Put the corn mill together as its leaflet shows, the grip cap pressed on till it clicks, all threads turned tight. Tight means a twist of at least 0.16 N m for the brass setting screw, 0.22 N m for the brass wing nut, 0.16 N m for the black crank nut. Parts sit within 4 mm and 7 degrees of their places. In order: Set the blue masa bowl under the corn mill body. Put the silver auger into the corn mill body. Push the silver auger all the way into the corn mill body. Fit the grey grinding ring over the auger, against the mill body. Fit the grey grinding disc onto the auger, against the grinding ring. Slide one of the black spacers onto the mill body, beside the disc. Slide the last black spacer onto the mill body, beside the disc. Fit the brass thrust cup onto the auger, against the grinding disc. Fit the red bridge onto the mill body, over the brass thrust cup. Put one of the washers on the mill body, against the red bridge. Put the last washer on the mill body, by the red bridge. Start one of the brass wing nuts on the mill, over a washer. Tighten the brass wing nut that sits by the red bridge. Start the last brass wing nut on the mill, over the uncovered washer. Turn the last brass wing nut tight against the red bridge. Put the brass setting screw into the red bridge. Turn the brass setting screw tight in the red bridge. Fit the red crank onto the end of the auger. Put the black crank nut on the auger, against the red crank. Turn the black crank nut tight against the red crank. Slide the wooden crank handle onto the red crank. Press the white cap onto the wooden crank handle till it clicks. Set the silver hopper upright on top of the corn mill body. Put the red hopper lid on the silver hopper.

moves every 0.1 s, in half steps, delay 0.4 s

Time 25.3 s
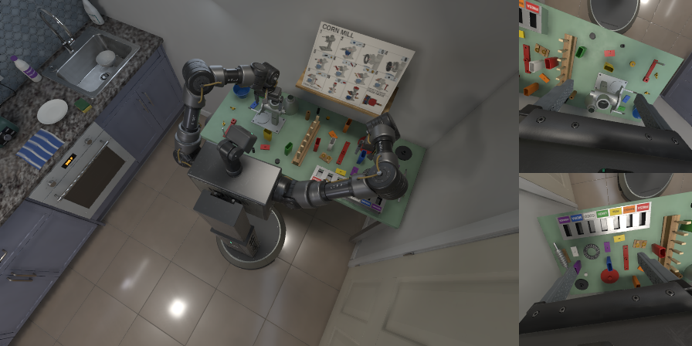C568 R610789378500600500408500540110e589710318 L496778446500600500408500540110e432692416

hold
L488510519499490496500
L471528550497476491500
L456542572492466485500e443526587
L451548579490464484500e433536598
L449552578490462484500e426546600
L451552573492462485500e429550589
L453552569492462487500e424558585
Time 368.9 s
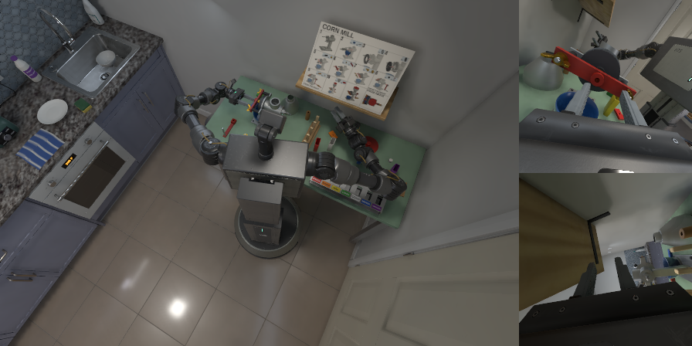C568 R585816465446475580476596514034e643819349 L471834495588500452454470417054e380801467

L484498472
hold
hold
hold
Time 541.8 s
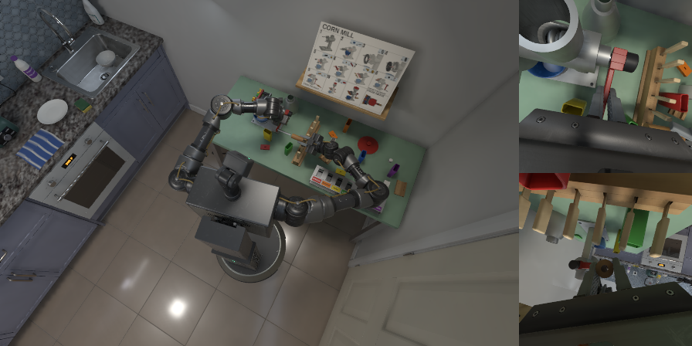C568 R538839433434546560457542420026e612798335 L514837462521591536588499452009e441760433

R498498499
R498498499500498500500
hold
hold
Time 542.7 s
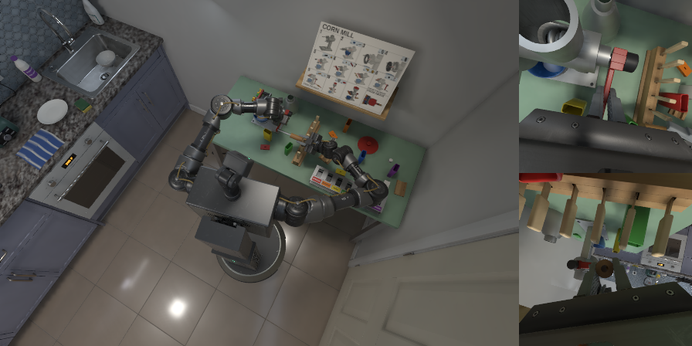C568 R537839433434546559458542420026e611798337 L514837462521591536588499452009e441760433

R445500526
R448500525
R458500520
R470500514
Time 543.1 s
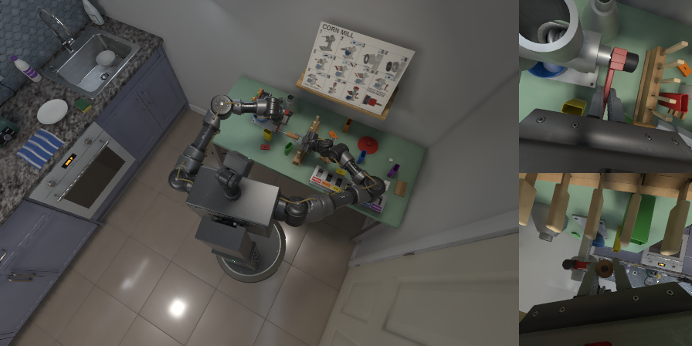C568 R530839437434546559458542420026e609800343 L514837462521591537588499452009e441760433

R484500505
hold
hold
R496498499500500500512
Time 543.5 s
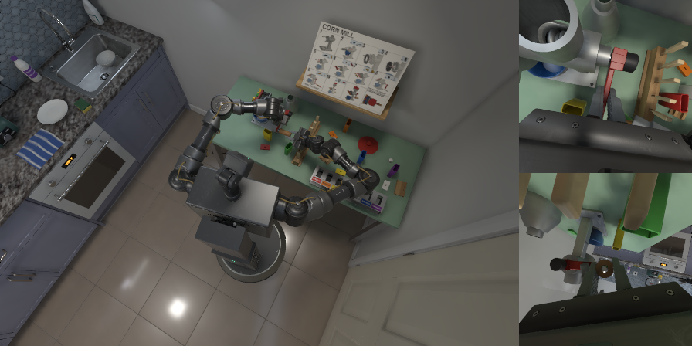C568 R521839442434546559458542420026e605801352 L514837462521591537588499452009e441760433

hold
hold
R498498499
hold
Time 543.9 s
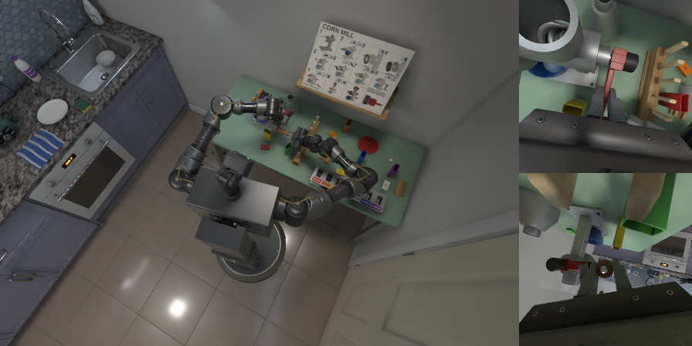C568 R519839443434546559457542420026e604802354 L514837462521591537588499452009e441760433

hold
R510492489
R528478471
R553470460500500494500
R577472458499502485500
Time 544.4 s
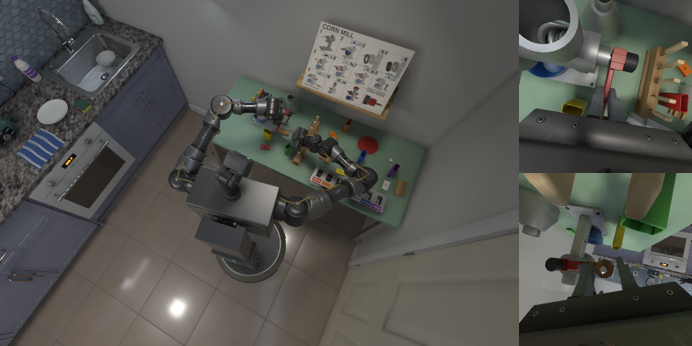C568 R519839443434546559457542420038e604802354 L514837462521591536588499452009e441760433

R592482462495504475500e529442444
R605492467491506468500e522444452
R614496472489506463500e517444459
R618502473490506461500
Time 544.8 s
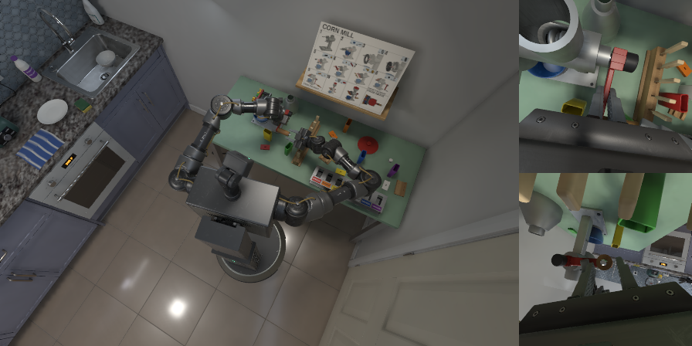C568 R524836439435547559458542420038e608799348 L514837462521591537588499452009e441760433

R621504472488506460500
R621504472487504462500
R621506472487504462500
R621510470486504460500
